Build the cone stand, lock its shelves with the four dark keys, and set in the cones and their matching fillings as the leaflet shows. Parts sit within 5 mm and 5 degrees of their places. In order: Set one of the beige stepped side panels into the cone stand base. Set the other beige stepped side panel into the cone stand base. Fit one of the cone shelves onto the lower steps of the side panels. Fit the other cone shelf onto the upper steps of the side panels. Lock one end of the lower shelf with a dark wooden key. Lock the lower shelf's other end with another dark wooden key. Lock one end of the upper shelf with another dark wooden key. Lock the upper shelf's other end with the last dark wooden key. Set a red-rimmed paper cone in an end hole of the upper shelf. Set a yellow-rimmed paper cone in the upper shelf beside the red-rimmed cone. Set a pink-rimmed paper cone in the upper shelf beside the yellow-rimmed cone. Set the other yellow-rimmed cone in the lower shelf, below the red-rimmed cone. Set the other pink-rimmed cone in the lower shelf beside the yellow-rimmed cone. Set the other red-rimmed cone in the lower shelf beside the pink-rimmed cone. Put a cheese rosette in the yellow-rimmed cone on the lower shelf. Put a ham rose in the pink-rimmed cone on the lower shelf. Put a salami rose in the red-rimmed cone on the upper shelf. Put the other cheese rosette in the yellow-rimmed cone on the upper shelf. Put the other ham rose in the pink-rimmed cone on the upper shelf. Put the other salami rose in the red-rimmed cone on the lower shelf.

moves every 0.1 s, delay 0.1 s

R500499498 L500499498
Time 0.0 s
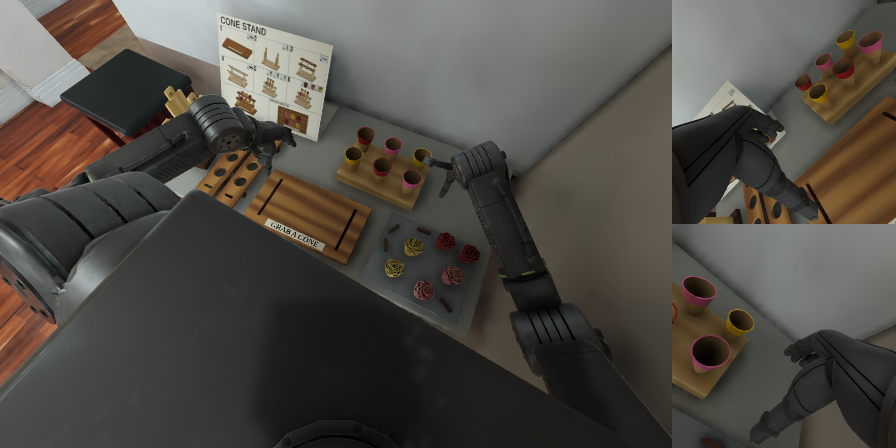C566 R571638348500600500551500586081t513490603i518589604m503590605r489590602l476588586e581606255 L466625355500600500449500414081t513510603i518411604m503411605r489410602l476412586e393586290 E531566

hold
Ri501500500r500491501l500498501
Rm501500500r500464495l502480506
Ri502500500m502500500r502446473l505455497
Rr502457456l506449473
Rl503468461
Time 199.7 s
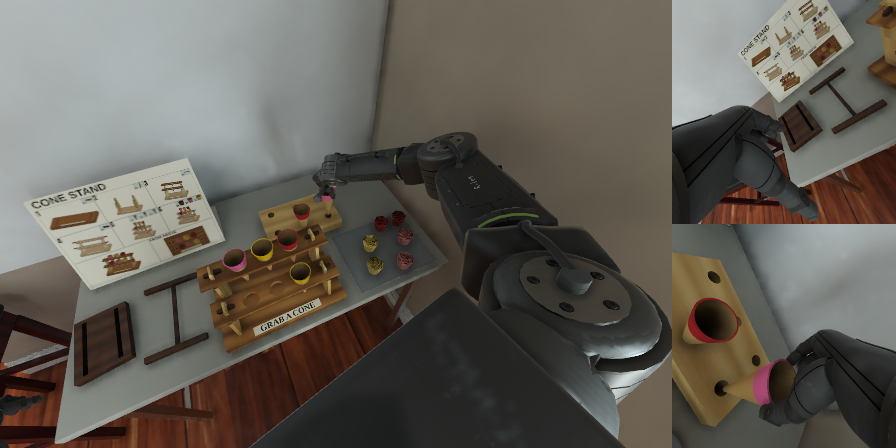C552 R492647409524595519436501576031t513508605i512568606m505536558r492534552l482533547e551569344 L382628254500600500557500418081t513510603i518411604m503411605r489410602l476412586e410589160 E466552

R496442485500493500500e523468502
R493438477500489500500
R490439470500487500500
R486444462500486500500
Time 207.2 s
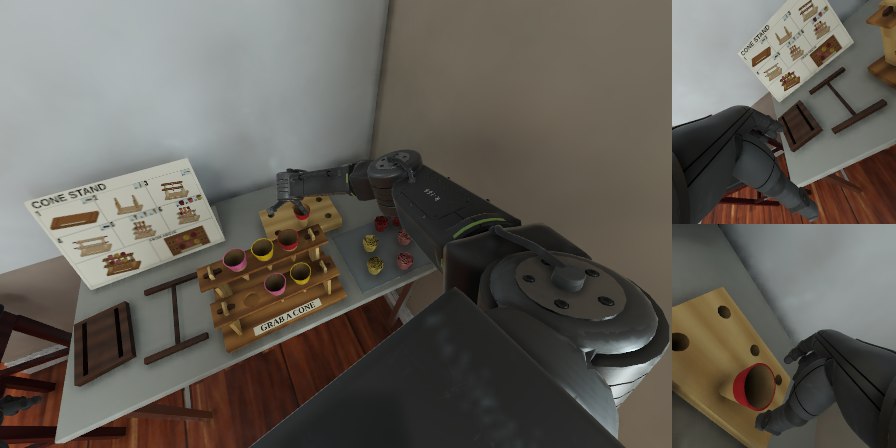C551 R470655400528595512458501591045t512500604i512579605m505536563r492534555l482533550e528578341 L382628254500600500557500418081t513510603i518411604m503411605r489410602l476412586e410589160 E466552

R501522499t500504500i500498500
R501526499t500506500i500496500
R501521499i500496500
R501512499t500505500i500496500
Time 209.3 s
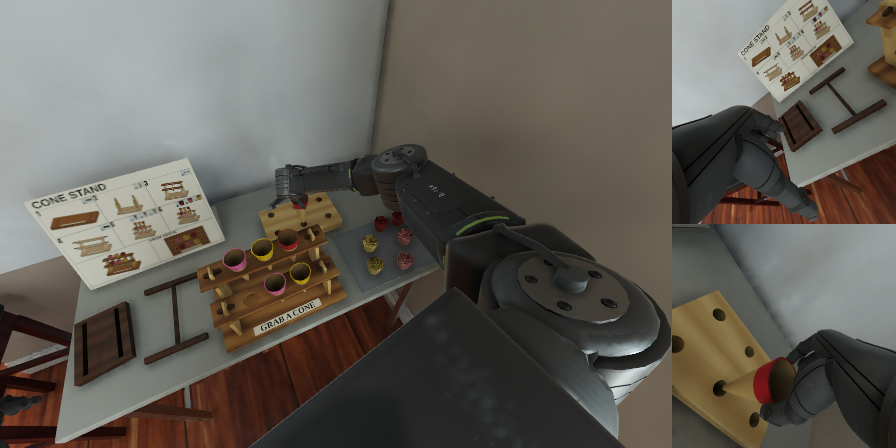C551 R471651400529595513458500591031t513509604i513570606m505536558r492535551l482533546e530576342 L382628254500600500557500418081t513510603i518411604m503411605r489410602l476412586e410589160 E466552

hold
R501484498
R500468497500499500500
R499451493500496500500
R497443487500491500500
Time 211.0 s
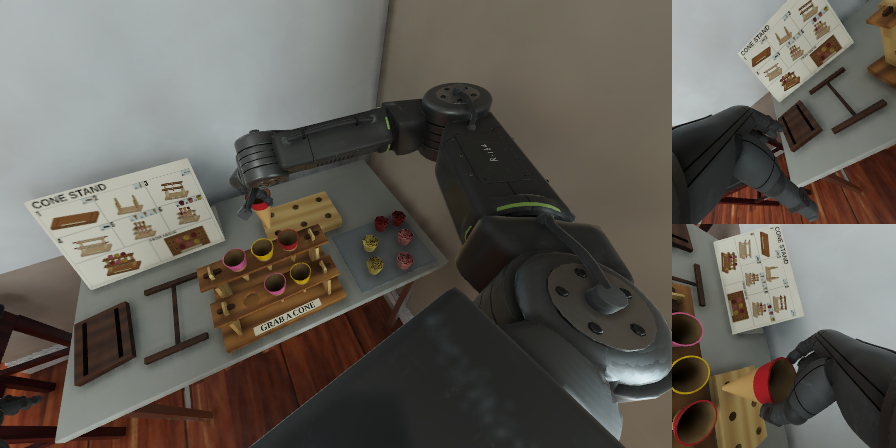C551 R454603348513595530409499542031t513509604i513570606m505536558r492535551l482533546e543553347 L382628254500600500557500418081t513510603i518411604m503411605r489410602l476412586e410589161 E466552

R481510436499480500500e474494500
R482521439499480500500
R485535447499480500500
R488546456499480500500
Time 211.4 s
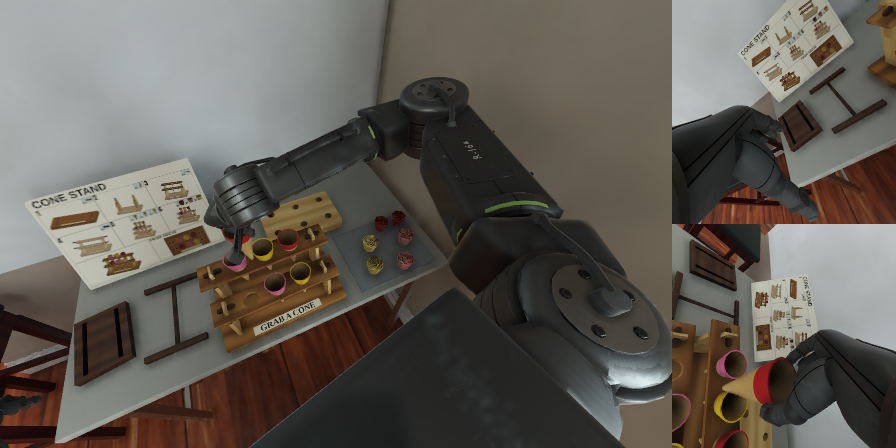C551 R448609331507595531403500522031t513509604i513570606m505536558r492535551l482533546e534554347 L382628254500600500557500418081t513510603i518411604m503411605r489410602l476412586e410589161 E466552

R493556470500484500500
R496562480500489501500
R499563489
R501560494
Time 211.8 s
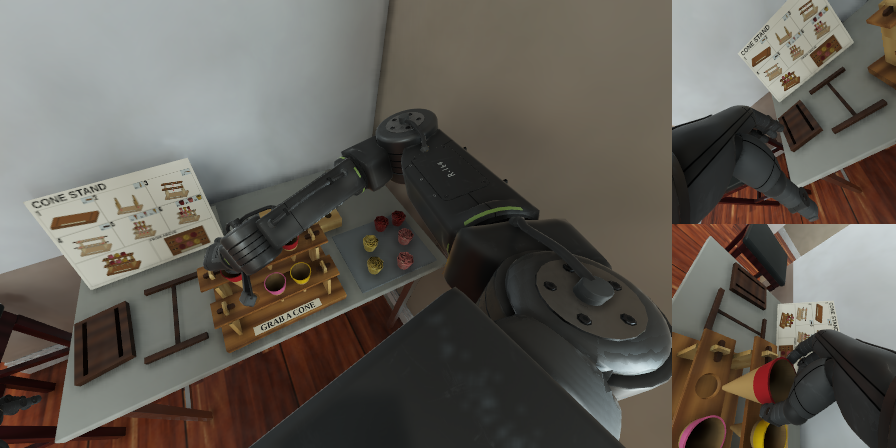C551 R445629322502595532400500507031t513509604i513570606m505536558r492535551l482533546e530567345 L382628254500600500557500418081t513510603i518411604m503411605r489410602l476412586e410589161 E466552

R502553498
R502545499
R502529500500500500500
hold
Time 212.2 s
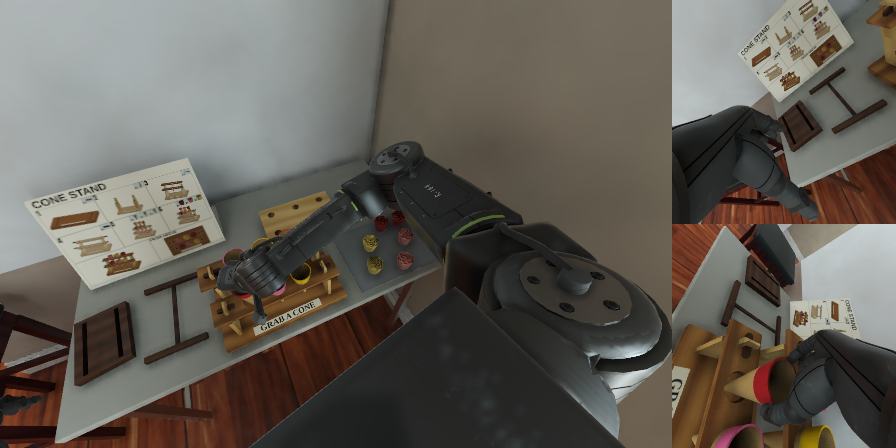C551 R445646322502595532400500507031t513509604i513570606m505536558r492535551l482533546e529577342 L382628254500600500557500418081t513510603i518411604m503411605r489410602l476412586e410589161 E466552

hold
hold
hold
R501508500
R501517500500500501500
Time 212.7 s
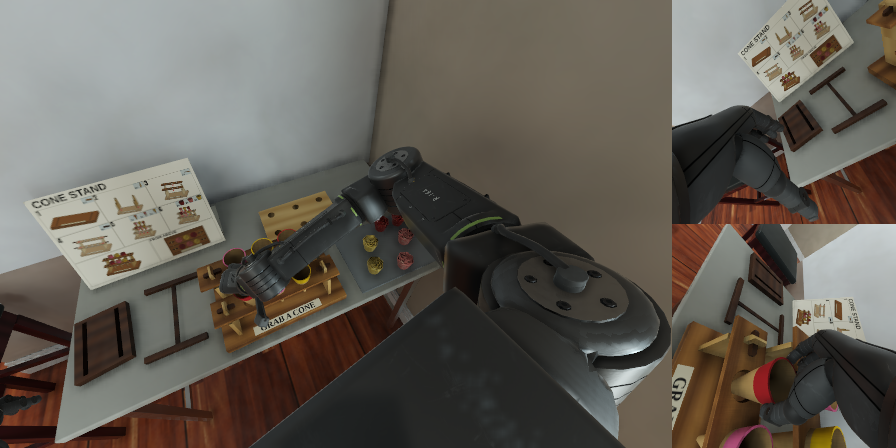C551 R445647322502595532400500507031t513509604i513570606m505536558r492535551l482533546e529578341 L382628254500600500557500418081t513510603i518411604m503411605r489410602l476412586e410589161 E466552

R501521500e498510496
R502518499
R501512499
R501507500t500504500i500496500
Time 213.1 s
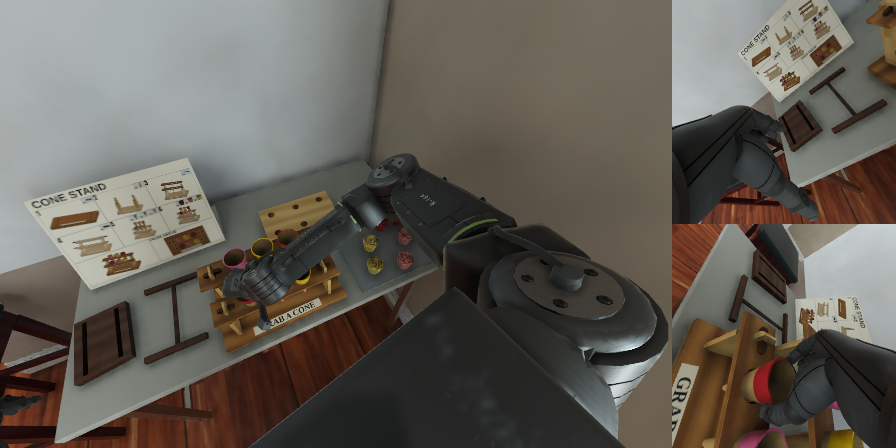C551 R445653322501595532400499507031t513509604i513570606m505536558r492535551l482533546e529581340 L382628254500600500557500418081t513510603i518411604m503411605r489410602l476412586e410589161 E466552

R501503500499500500500t500501500i500499500
Rt500499500i500501500
Rt500499500i500501500
Rt500498500i500502500
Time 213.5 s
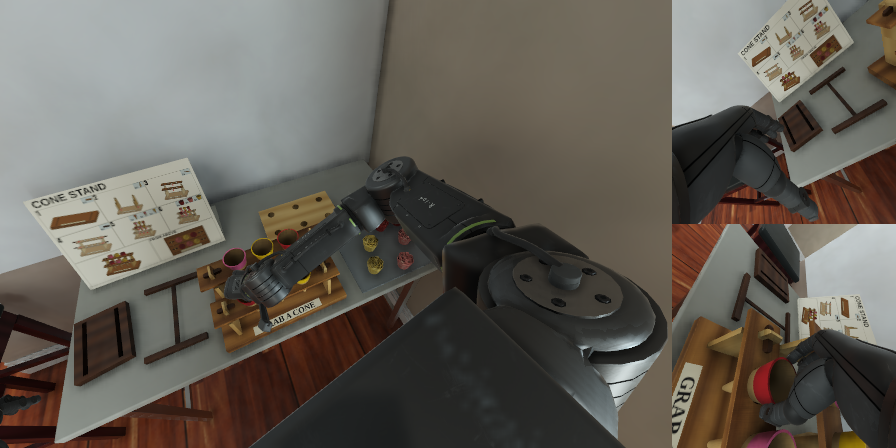C551 R445654322501595531400499507033t512508604i513571606m505536558r492535551l482533546e528582340 L382628254500600500557500418081t513510603i518411604m503411605r489410602l476412586e410589161 E466552

Rt500497500i500503500
Rt500494500i500506500m500500501r500500501l500500501
Rt500493500i500506500m500500503r500500502
Rl500499502
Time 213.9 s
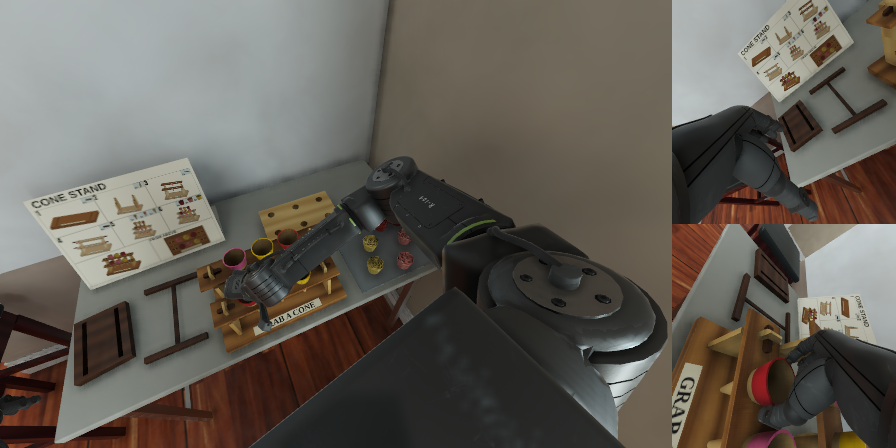C551 R445654322501595531400499507041t512502604i512576606m505536559r492535552l482533547e529582340 L382628254500600500557500418081t513510603i518411604m503411605r489410602l476412586e410589161 E466552

R502498500m500500503r500500502l500499502
R504487500l500500501
R507473502501500500500t500501500m500500502r500499503l500500502
R522469508502500500500t500505500i500497500m500501500r500499501l500501501
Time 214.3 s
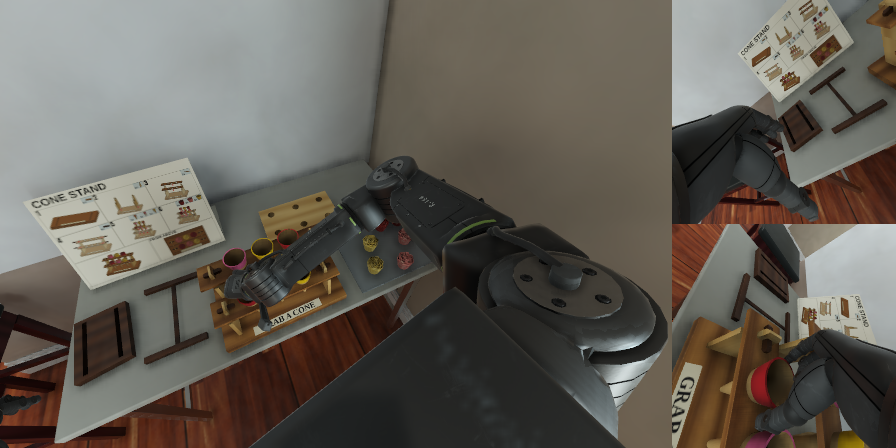C551 R446651322501595531400499507045t512500604i512578606m505536562r492534554l482532549e530580341 L382628254500600500557500418081t513510603i518411604m503411605r489410602l476412586e410589161 E466552

R540475516504500500500t500501500i500500499m500500501r500500501e539479511
R555485522505500500500i500500499e553481508
R563491525506500500500i500501500e561482504
R566496526506500499500
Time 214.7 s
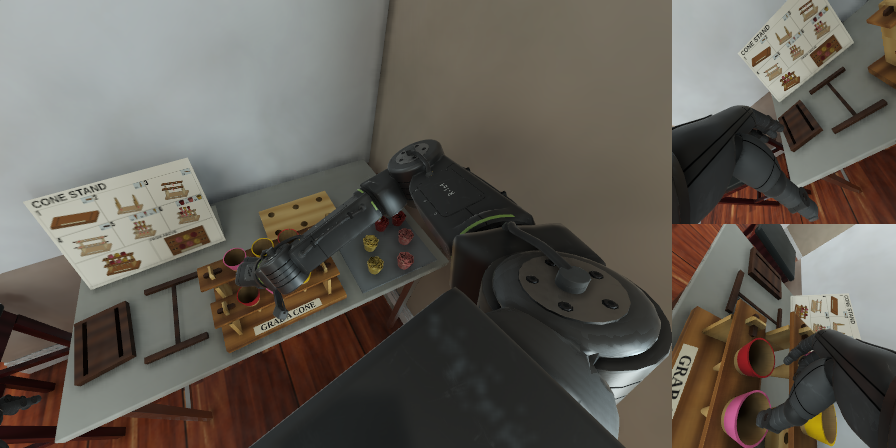C551 R461644329501593536400499507043t512501604i512577605m505536563r492534555l482533550e546573344 L382628254500600500557500418081t513510603i518411604m503411605r489410602l476412586e410589161 E466552

R566500527506500499500
R565504527505500499500
R564509526505500499500
R564515525506500499500e555489479
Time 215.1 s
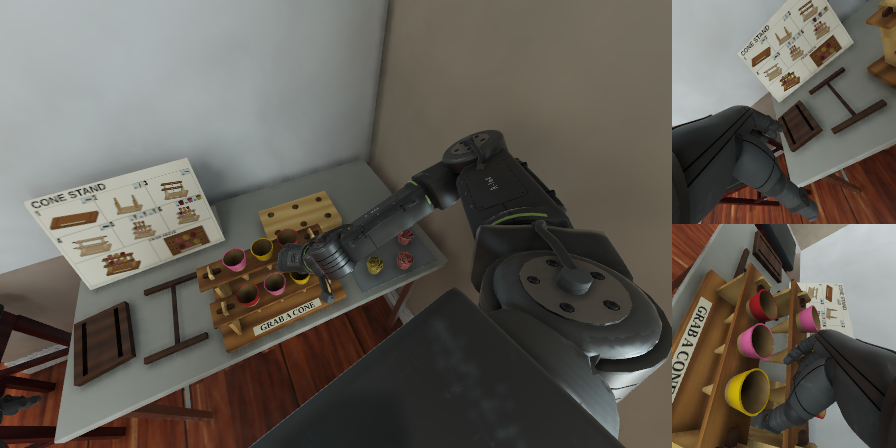C551 R483645338502591542400499506043t512501604i512577605m505536563r492534555l482533550e569569340 L382628254500600500557500418081t513510603i518411604m503411605r489410602l476412586e410589161 E466552

R563520525506500499500
R561525525506500499500
R559529524506500499500
R558532523506500499500
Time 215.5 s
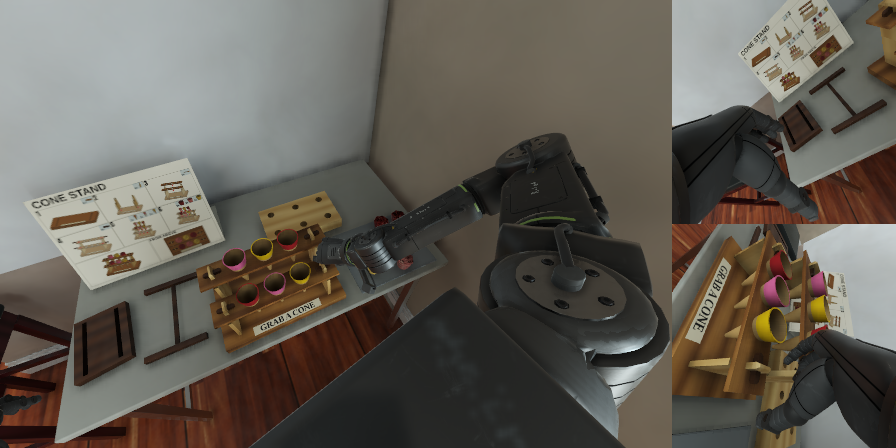C551 R501651347502588548400499506043t512501604i512577605m505536563r492534555l482533550e584567332 L382628254500600500557500418081t513510603i518411604m503411605r489410602l476412586e409589161 E466552

R558533522506500499500
R555533522505501499500
R552532520505500499500
R542532516505500499500
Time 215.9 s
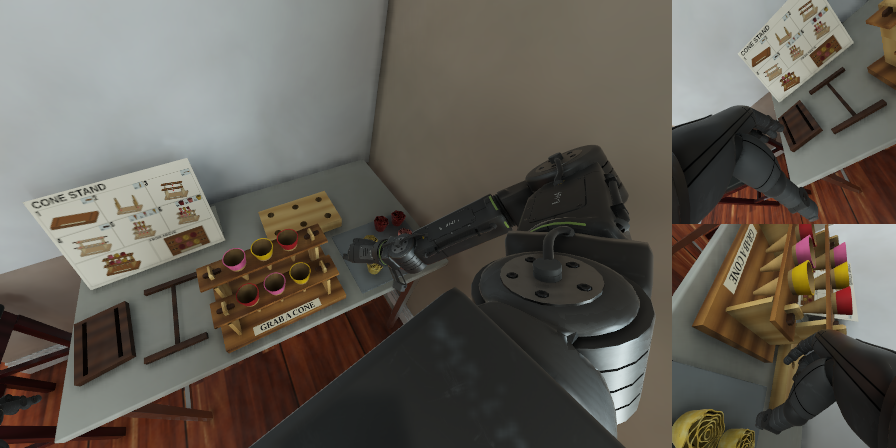C551 R523664356503584554400499506043t512501604i512577605m505536563r492534555l482533550e591568326 L382628254500600500557500418081t513510603i518411604m503411605r489410602l476412586e409589161 E466552

R532531511e496513499
R518523506
R508512503501500500500
hold
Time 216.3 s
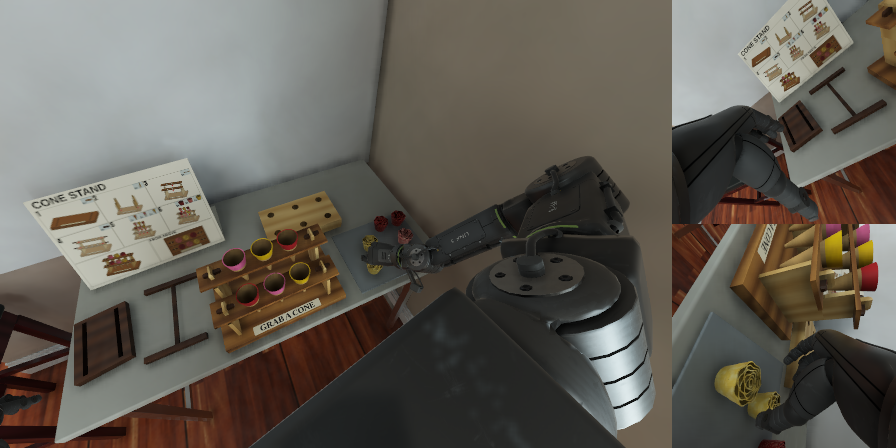C551 R531673359503582557400500506043t512501604i512577605m505536563r492534555l482533550e590572326 L382628254500600500557500418081t513510603i518411604m503411605r489410602l476412586e409589161 E466552

hold
hold
R500511498501500500500
R500521498t500503500i500497500
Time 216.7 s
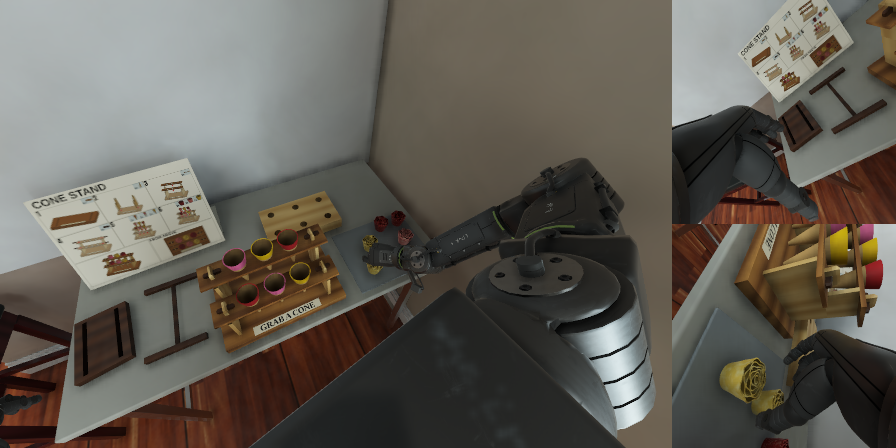C551 R531675359503582557400500506043t512501604i512577605m505536563r492534555l482533550e589572326 L382628254500600500557500418081t513510603i518411604m503411605r489410602l476412586e409589161 E466552

R500525498t500505500i500495500
R500520499t500505500i500495500
R500512499t500505500i500495500
R500506499t500504500i500495500
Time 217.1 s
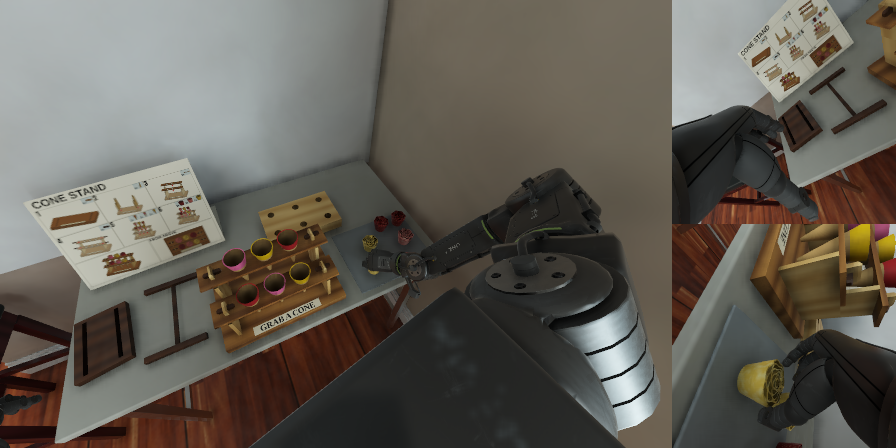C551 R531681359503582557400500506035t512506604i512572605m505536563r492534555l482533550e586578326 L382628254500600500557500418081t513510603i518411604m503411605r489410602l476412586e409589161 E466552

Rt500504500i500495500
Rt500499500i500499500
Rt501502500i501497500m500500498r500500499
Rt501503500r499500498l501500498
Rt500504500i500496500m500500497
R501499499t500504500i500496500r500500498
Rm500500498l500500499
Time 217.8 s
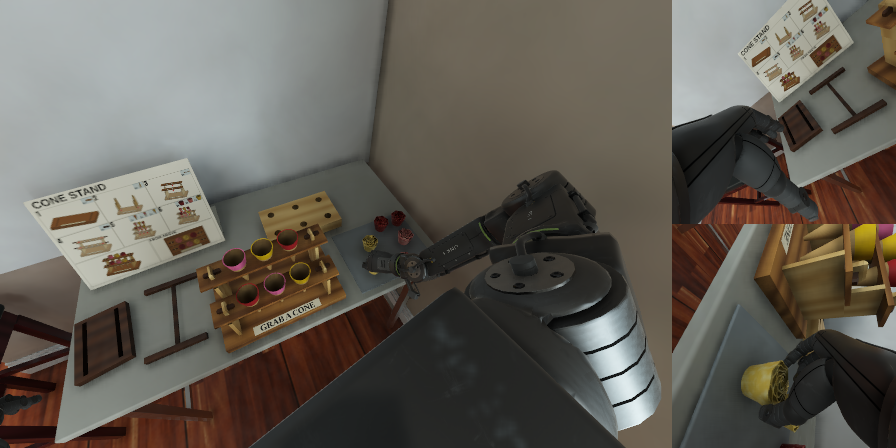C551 R531682359503582557400500506032t513508604i513569605m505536560r492534553l482533548e585579326 L382628254500600500557500418081t513510603i518411604m503411605r489410602l476412586e409589161 E466552

R501498499t500504500i500496500
R500495499
R500488499
R500477499
R501468499
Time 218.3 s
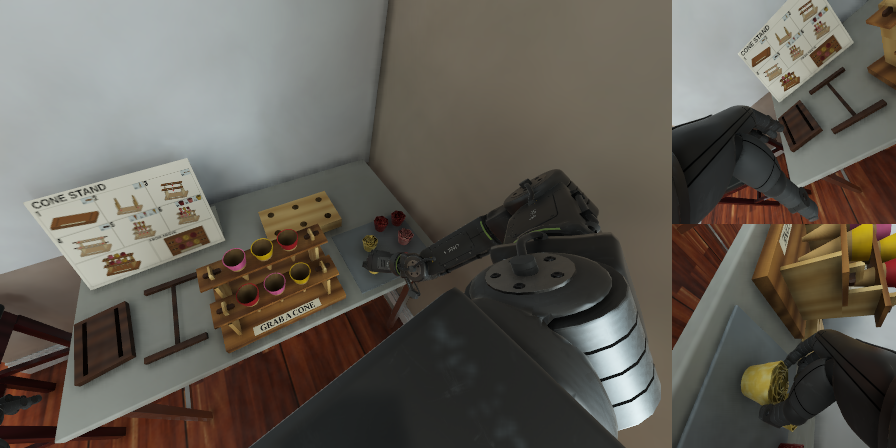C551 R531679359503582557400500506032t513508604i512569605m505536559r492534552l482533547e587576326 L382628254500600500557500418081t513510603i518411604m503411605r489410602l476412586e409589161 E466552

R501473499
hold
hold
hold
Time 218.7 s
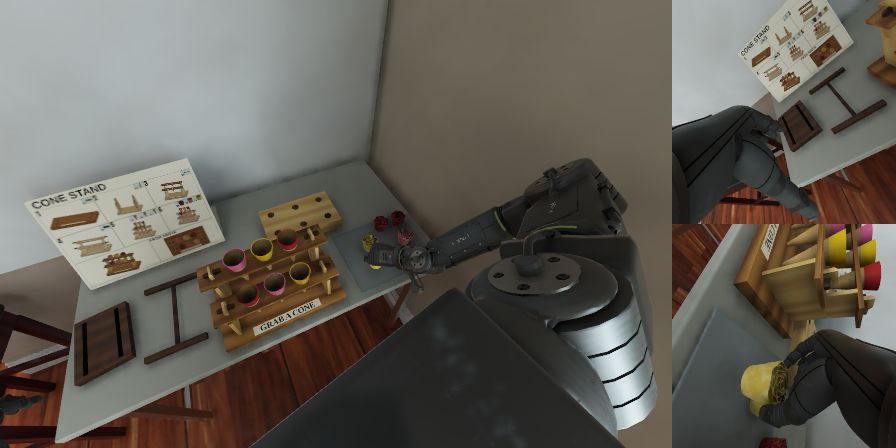C551 R531672359503582557400500506032t513508604i512569605m505536559r492534552l482533547e591571325 L382628254500600500557500418081t513510603i518411604m503411605r489410602l476412586e409589161 E466552

hold
hold
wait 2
R500500499
hold
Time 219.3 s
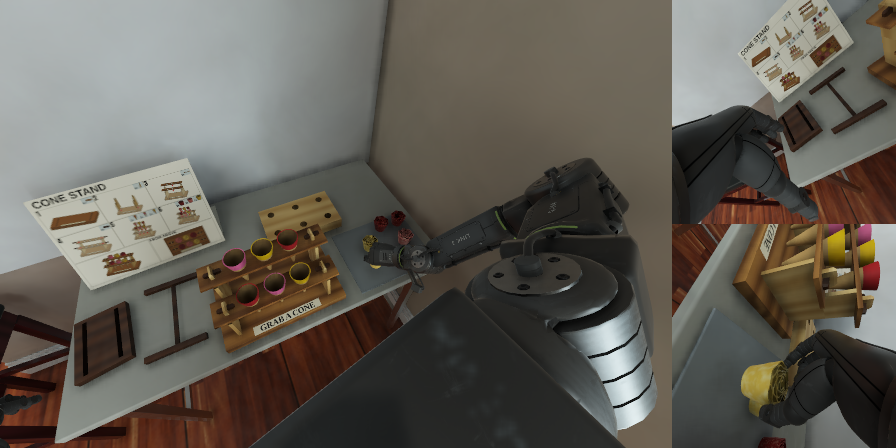C551 R531672359503582557400500506032t513508604i512569605m505536559r492534552l482533547e591571325 L382628254500600500557500418081t513510603i518411604m503411605r489410602l476412586e409589161 E466552

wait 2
R495485496
R489470494
R476458489
R465455485
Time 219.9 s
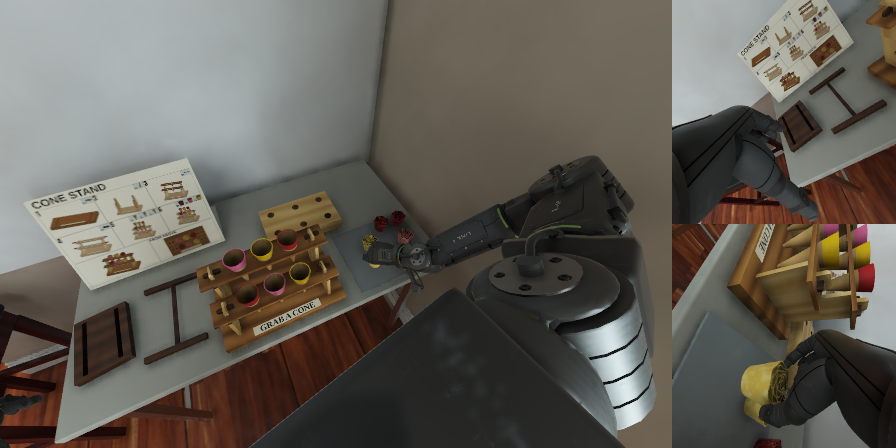C551 R529666358503582557400500506032t513508604i512569605m505536559r492534552l482533547e593567324 L382628254500600500557500418081t513510603i518411604m503411605r489410602l476412586e409589161 E466552

R454458481e494491508
R448461479e486496514
R444466477499500500500
R443469476
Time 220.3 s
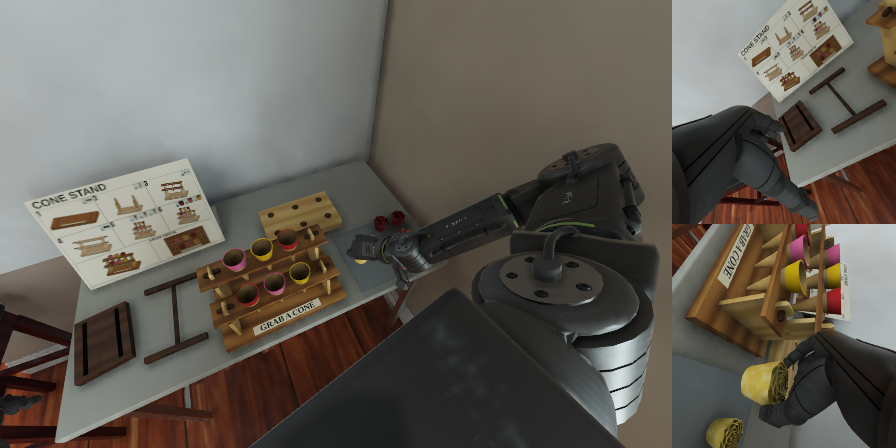C551 R510651351503582557400500506032t513508604i512569605m505536559r492534552l482533547e589565328 L382628254500600500557500418081t513510603i518411604m503411605r489410602l476412586e409589161 E466552

R441472475
R441474475
R442478476e450513525
R445483477e447512523
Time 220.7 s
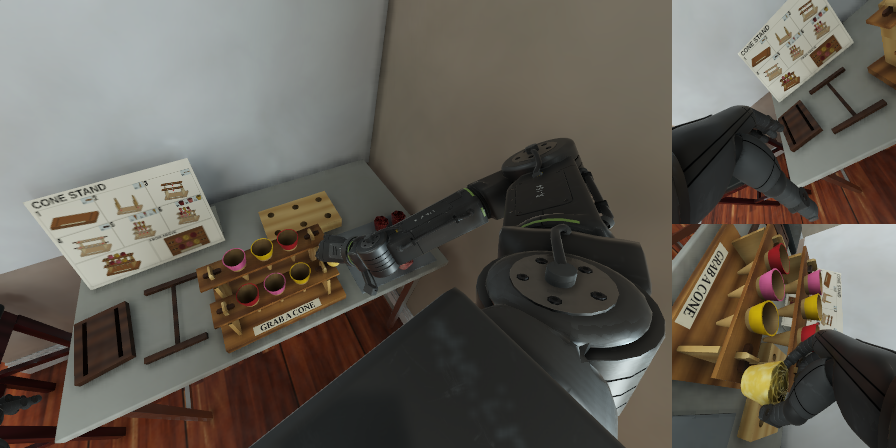C551 R492643344504582557400500507032t513508604i512569605m505536559r492534552l482533547e575570336 L382628254500600500557500418081t513510603i518411604m503411605r489410602l476412586e409589161 E466552

R454494480
R464503484
R478506490
hold
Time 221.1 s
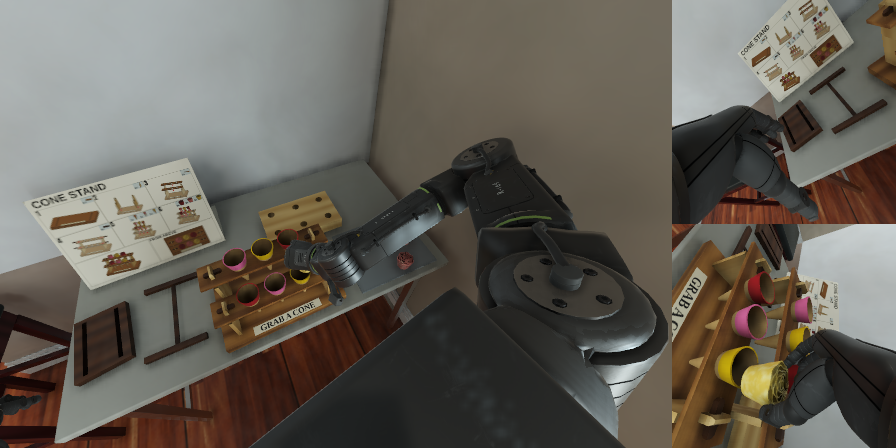C551 R477641337504582557400500507032t513508604i512569605m505536559r492534552l482533547e561574341 L382628254500600500557500418081t513510603i518411604m503411605r489410602l476412586e410589161 E466552

hold
hold
hold
hold
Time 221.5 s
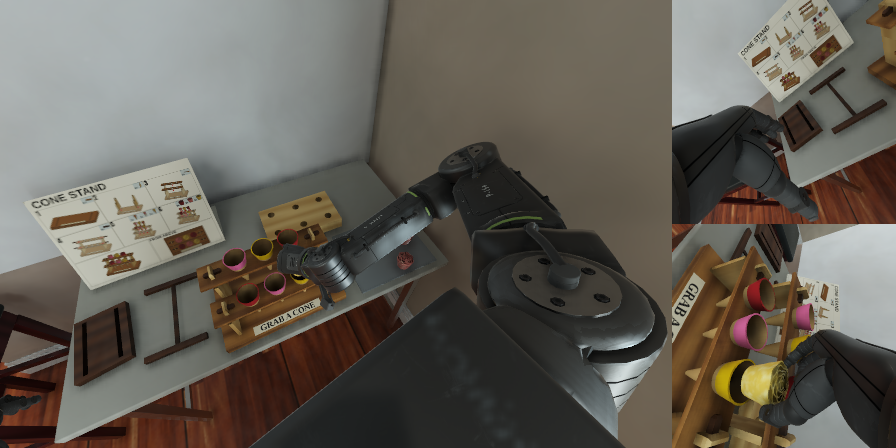C551 R475641337503582557400500506032t513508604i512569605m505536559r492534552l482533547e560575341 L382628254500600500557500418081t513510603i518411604m503411605r489410602l476412586e410589161 E466552

hold
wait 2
R502500500
hold
hold
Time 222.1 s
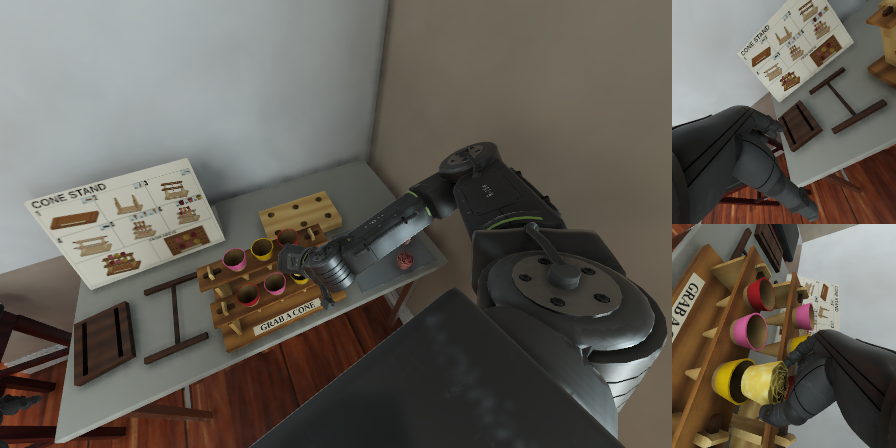C551 R476641337503582557400500506032t513508604i512569605m505536559r492534552l482533547e560575341 L382628254500600500557500418081t513510603i518411604m503411605r489410602l476412586e410589161 E466552

R501499500
hold
R501504499
R501512499t499504500i501496500r500500499
R501519499
R501522499499500500500
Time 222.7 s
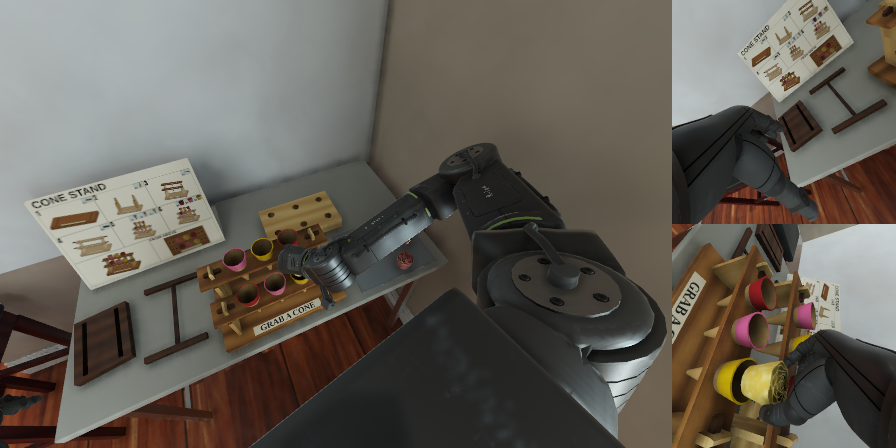C551 R476645337503582557400500506032t512508604i513569605m505536559r492534552l482533547e560577340 L382628254500600500557500418081t513510603i518411604m503411605r489410602l476412586e410589161 E466552

R501519499
R501515499
R501509499t500502500i500498500
Rt501500500i499500500
